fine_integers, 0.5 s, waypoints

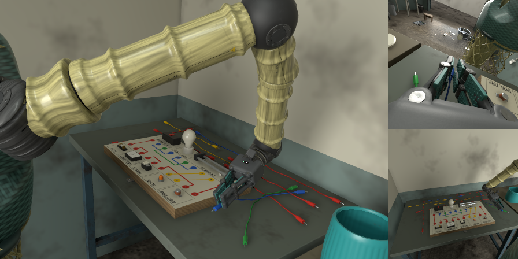R 445 -507 94, -89 18 -41, 20 98 0, 11. Base. Camera -308 -840 566, 82 47 -33, 51 -86 5
44490,-50680,9413,-1995,-19881,-1307,1064,0,0,0

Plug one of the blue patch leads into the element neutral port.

43768,-51935,29392,-4026,-24198,-1463,538,1,1,0
